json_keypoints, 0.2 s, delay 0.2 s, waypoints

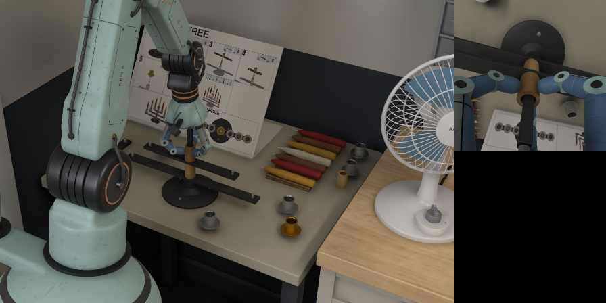R 341 16 117, 4 -4 -100, 27 96 -3, 25, tips 0 -22 132, 17 9 132, -18 9 132. Base. Camera -848 -716 1039, 74 39 -55, 48 -88 2
{"arm": {"points": [335.3, 21.3, 236.4, 334.6, -5.3, 117.3, 346.5, 37.9, 116.0], "thumb": [0.0, -21.9, 131.6], "index": [16.7, 9.2, 131.9], "middle": [-18.2, 9.1, 131.7]}, "base": [0.0, 0.0, 0.000]}

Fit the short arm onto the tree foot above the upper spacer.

{"arm": {"points": [335.0, 21.2, 237.1, 331.2, -16.7, 118.3, 349.2, 49.0, 116.3], "thumb": [0.0, -32.2, 132.7], "index": [28.3, 15.7, 132.4], "middle": [-28.2, 15.7, 132.2]}}
